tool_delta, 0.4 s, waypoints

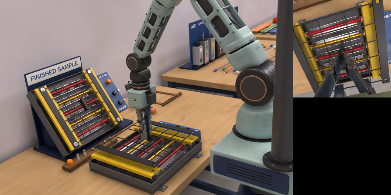R -53 600 1201, 0 100 0, 60 0 80, 11. Base. Camera 714, -3 36 93, 100 8 0

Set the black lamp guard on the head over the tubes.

R500493500501500500489
